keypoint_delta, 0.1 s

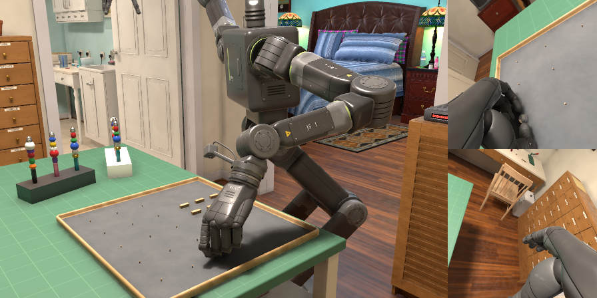R -379 -57 1678, 0 100 0, -97 0 -26, 96, tips 15 -12 123, 21 106 124, 4 106 125, -13 107 122, -28 104 102. L -9 416 723, 0 100 0, 58 0 82, 10, tips 18 -29 106, 17 -65 108, 7 -43 74, -10 -40 66, -21 -39 59. Base. Camera 423, 0 28 96, 100 1 0

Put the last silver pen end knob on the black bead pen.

R500500500500500500500500500 L500505500502500503497500495t500500500i500500500m500499499r500500500l500500500 B500500500
